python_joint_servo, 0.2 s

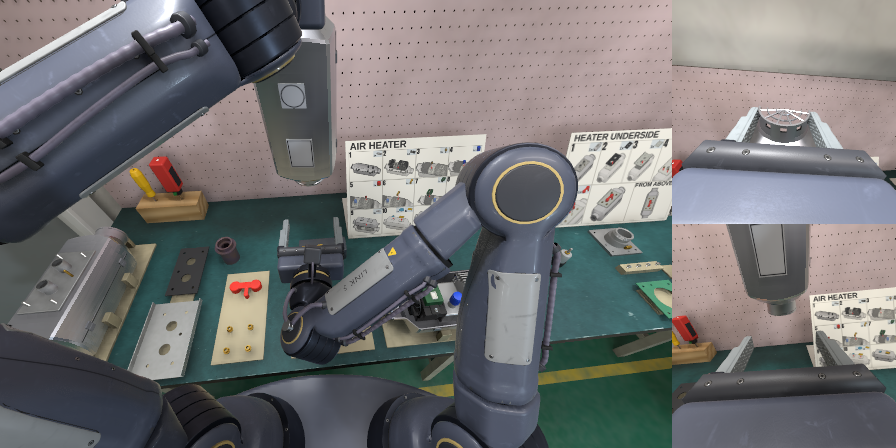R joints -26 43 45 130 -126 101 131, 403 51 270, 100 7 -7, 7 -100 0, 90. L joints -28 8 24 81 -87 54 65, 515 69 616, 100 0 -7, 0 -100 0, 72. Torso joints 517. Base. Head 0 49. Camera 50 1 679, 66 0 -75, 0 -100 0
right.servo_j([-0.459, 0.759, 0.781, 2.275, -2.198, 1.762, 2.292])
right.gripper.move(0.090)
left.servo_j([-0.497, 0.132, 0.415, 1.421, -1.518, 0.937, 1.136])
left.gripper.move(0.072)
torso.move(0.517)
base.move(0.000, 0.000, 0.000)
head.move(0.001, 0.851)

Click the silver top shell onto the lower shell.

left.servo_j([-0.550, 0.139, 0.430, 1.482, -1.598, 1.067, 1.252])
left.gripper.move(0.063)
base.move(0.000, 0.000, -0.001)
head.move(0.000, 0.851)
